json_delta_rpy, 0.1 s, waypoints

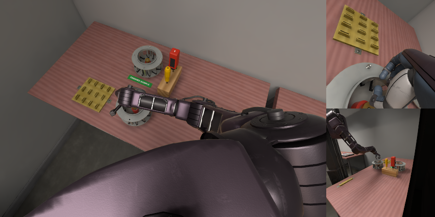R 465 49 123, -3 -3 -100, 96 29 -4, 6, tips 14 26 90, 15 52 92, 6 36 62, -8 34 56, -18 33 50. Base. Head -20 67. Camera 106 -21 786, 37 -13 -92, -34 -94 0

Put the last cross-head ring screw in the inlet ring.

{"arm": {"position": {"x": -28.8, "y": -22.7, "z": -3.1}, "rotation": {"roll": 0.2, "pitch": -0.1, "yaw": 0.0}, "grip": 0.09, "thumb": {"thumb_x": 0.0, "thumb_y": -1.0, "thumb_z": 0.0}, "index": {"index_x": 0.0, "index_y": 1.0, "index_z": 0.0}, "middle": {"middle_x": 0.0, "middle_y": 0.1, "middle_z": 0.1}, "ring": {"ring_x": 0.0, "ring_y": 0.0, "ring_z": 0.1}, "little": {"little_x": 0.3, "little_y": 0.0, "little_z": -0.5}}, "base": {"forward": 0.1, "left": -0.2, "turn_left": 0.0}, "head": {"pan": 0.1, "tilt": -0.2}}
